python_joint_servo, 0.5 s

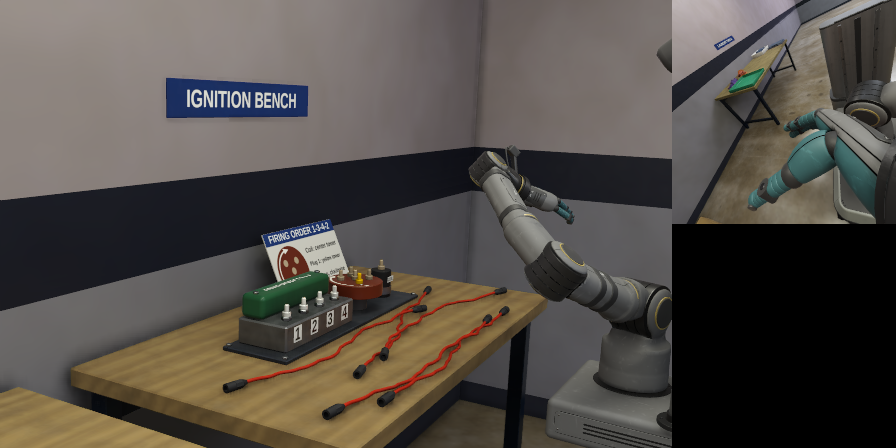R joints -70 73 -125 104 3 93 148, 292 -130 324, 12 -90 -41, -97 -1 -26, 81, tips 13 -10 103, 18 89 104, 3 90 105. Torso joints 525. Base. Camera -215 1556 556, 53 -83 -16, -84 -54 3
arm.servo_j([-1.223, 1.274, -2.174, 1.818, 0.056, 1.624, 2.582])
arm.gripper.move(0.081)
arm.move_thumb(0.013, -0.010, 0.103)
arm.move_index(0.018, 0.089, 0.104)
arm.move_middle(0.003, 0.090, 0.105)
torso.move(0.525)
base.move(0.000, 0.000, 0.000)

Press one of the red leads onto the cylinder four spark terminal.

arm.servo_j([-1.225, 1.274, -2.176, 1.822, 0.055, 1.622, 2.580])
base.move(0.116, 0.052, 0.044)
